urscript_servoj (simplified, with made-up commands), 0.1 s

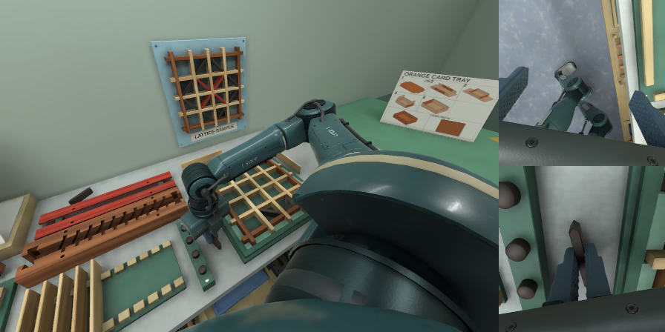R joints 84 59 -104 126 -104 76 73, 348 -218 21, 0 0 -100, -6 -100 0, 9. L joints 102 94 -96 128 -87 95 81, 308 387 147, 0 0 -100, 72 -69 0, 110. Torso joints 402. Base. Head -50 38. Camera 85 -66 493, 51 -60 -62, -77 -64 0
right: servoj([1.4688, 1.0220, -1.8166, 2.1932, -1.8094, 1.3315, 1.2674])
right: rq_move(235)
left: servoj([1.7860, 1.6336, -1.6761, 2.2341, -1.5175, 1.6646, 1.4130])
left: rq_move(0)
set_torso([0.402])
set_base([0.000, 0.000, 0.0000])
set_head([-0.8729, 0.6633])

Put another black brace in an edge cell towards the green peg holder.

right: servoj([1.4784, 1.0257, -1.8098, 2.1997, -1.7978, 1.3412, 1.2671])
right: rq_move(255)
